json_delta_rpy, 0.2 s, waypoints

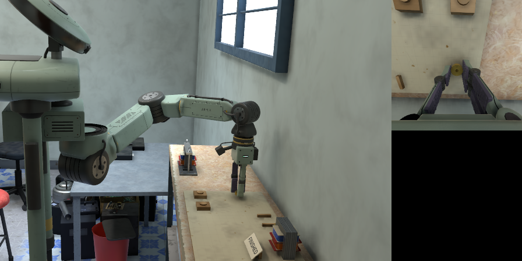R 700 -35 39, 0 0 -100, 14 99 0, 24. Base. Camera 201 -1258 531, 27 94 -23, 96 -26 5

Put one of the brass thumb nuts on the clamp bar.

{"arm": {"position": {"x": -2.5, "y": 12.4, "z": 29.6}, "rotation": {"roll": 0.0, "pitch": 0.0, "yaw": 8.1}, "grip": 0.17}, "base": {"forward": -0.2, "left": 0.0, "turn_left": 0.0}}
